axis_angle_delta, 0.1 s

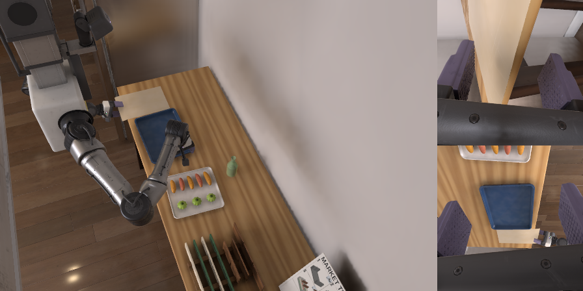R 395 -346 1278, 5 7 -100, -99 -14 -6, 94. L 252 377 851, 95 0 -32, -32 0 -95, 68. Base. Camera 137 -1236 2579, 26 54 -80, 93 -38 5

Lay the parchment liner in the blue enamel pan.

right position: 0.0 -0.1 0.0
left position: 0.2 -0.1 0.5; rotation: 0.00 -1.00 0.00 8.5; gripper: 2.8
